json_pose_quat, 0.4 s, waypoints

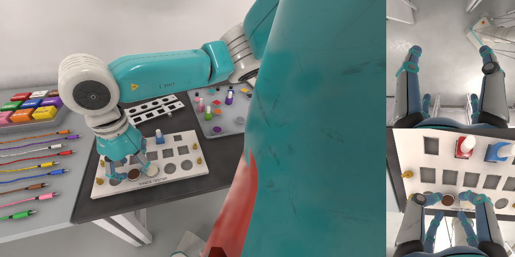R 343 -168 56, 0 -1 -100, -100 -8 0, 44, tips 0 -29 123, 29 0 124, 0 29 124, -29 0 124. L 349 442 526, 0 0 -100, 0 -100 0, 126, tips 0 73 123, 73 0 123, 0 -73 123, -73 0 123. Base. Head -60 45. Camera 117 -70 376, 35 -61 -71, -87 -50 0
{"right": {"position": [0.343, -0.168, 0.056], "rotation": [0.002, 0.734, -0.679, 0.002], "gripper": 0.044, "thumb": [0.000, -0.029, 0.123], "index": [0.029, 0.000, 0.124], "middle": [0.000, 0.029, 0.124], "ring": [-0.029, 0.000, 0.124]}, "left": {"position": [0.349, 0.442, 0.526], "rotation": [0.000, 1.000, 0.000, -0.001], "gripper": 0.126, "thumb": [0.000, 0.073, 0.123], "index": [0.073, 0.000, 0.123], "middle": [0.000, -0.073, 0.123], "ring": [-0.073, 0.000, 0.123]}, "base": [0.000, 0.000, 0.000], "head": [-1.047, 0.784]}

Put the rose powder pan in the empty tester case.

{"right": {"position": [0.351, -0.309, 0.089], "rotation": [0.002, 0.729, -0.685, 0.002], "gripper": 0.042, "thumb": [0.000, -0.028, 0.123], "index": [0.028, 0.000, 0.124], "middle": [0.000, 0.028, 0.124], "ring": [-0.029, 0.000, 0.123]}, "left": {"position": [0.349, 0.442, 0.527]}}
